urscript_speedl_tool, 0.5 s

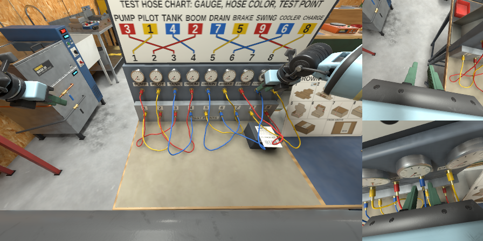R 372 329 502, -1 83 56, 100 0 1, 26. L -439 292 361, -1 82 57, 100 1 0, 27. Base. Head 0 47. Camera 550, 0 73 68, 100 0 0

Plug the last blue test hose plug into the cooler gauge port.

speedl(in_tool([-0.102, 0.067, -0.177, -0.01, 0.01, 0.01]), a=5) # right
rq_move(194) # right
speedl(in_tool([0.000, 0.000, 0.000, 0.00, 0.00, 0.00]), a=5) # left
rq_move(193) # left
set_base([0.000, 0.000, 0.000])
set_head([0.00, 0.00])
